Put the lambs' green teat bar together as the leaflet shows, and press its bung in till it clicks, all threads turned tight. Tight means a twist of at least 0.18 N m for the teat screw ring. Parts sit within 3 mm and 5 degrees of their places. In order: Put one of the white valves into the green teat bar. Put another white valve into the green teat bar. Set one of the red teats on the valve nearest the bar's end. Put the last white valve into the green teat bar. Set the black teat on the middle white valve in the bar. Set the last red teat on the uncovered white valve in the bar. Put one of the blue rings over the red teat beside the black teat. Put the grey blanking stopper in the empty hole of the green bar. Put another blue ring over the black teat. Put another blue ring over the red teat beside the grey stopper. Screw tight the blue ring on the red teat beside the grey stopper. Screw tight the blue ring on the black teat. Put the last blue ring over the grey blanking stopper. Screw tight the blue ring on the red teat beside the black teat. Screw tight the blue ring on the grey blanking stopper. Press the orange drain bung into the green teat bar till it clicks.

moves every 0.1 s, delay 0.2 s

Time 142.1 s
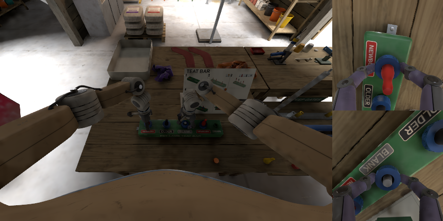C558 R527665331500600499435500576039t500472645i500528646e560578291 L471665331500600499492501600039t500528645i500472646e441570295 E500557

R501498500500558500500 L500498499501558500500
R501498499500558500500 L500498499501558500500
R501498499501558499500 L500498498500558500500
R501498499501558499500e498510490 L500498498500558500500
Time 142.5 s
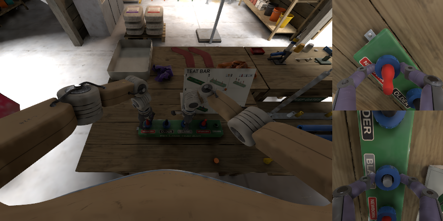C558 R527665331499600499513501599039t500472646i500528646e561583287 L472665331499600500568501574039t500528645i500473646e442568296 E500557

R501498499501558500500 L500498498500558499500
R501498499501558500500 L500498498500558499500
R501498499500554500500 L499498498501555499500
R501498498500535499500 L499498498501536500500
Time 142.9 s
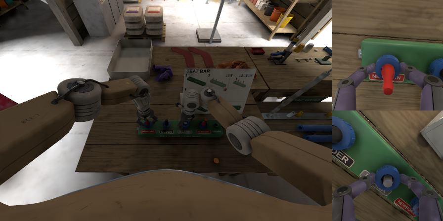C558 R527665331500600500581500558039t500472646i500527646e560588282 L472665331500600499600500501039t500528645i500473646e443565297 E500557

R501498498501514499500
hold
L499498498500500500500
hold
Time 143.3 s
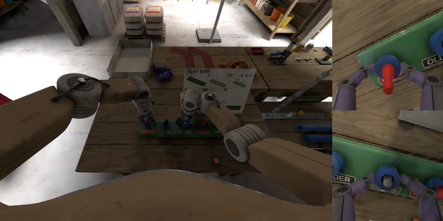C558 R527665331500600500598500520039t500472646i500527646e558592277 L472665331500600500592500460039t500529645i500473646e442562298 E500557

hold
R501498498500498500500t500518494i500474490 L499498498500498500500t500481495i500527491
Rt500506499i500491498 L499498498500497500500t500493499i500510498
R501498498500498500500t500499500i500501500 Lt500501500i500499500
